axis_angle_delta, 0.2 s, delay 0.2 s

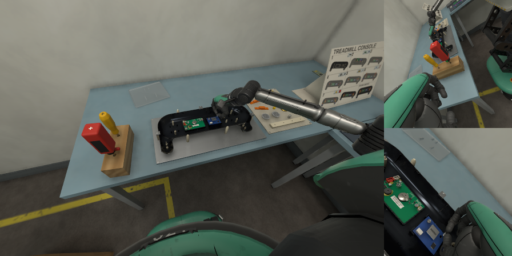R 530 -269 31, -2 0 -100, 96 27 -2, 0, tips 17 35 106, 19 54 108, 7 45 62, -10 43 56, -22 42 51. L 342 459 223, -1 0 -100, -26 97 0, 16, tips 17 -25 107, 17 -68 108, 6 -43 74, -10 -41 66, -21 -39 59. Base. Head -15 47. Camera 117 -21 515, 59 -17 -79, -25 -97 2

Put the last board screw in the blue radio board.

right position: 0.1 -0.1 -0.3; rotation: 0.00 -0.18 0.98 0.5; gripper: 0.1; thumb: 0.1 0.5 -0.3; index: 0.1 -0.5 -0.3; middle: 0.0 0.0 0.0; ring: 0.0 0.0 0.0; little: 0.1 -0.1 0.0
left position: 0.0 0.0 0.0; gripper: 1.5; thumb: 0.0 0.0 0.0; index: 0.0 0.0 0.0; middle: 0.0 0.0 0.0; ring: 0.0 0.0 0.0; little: 0.0 0.0 0.0
base: 0.0 0.0 0.0
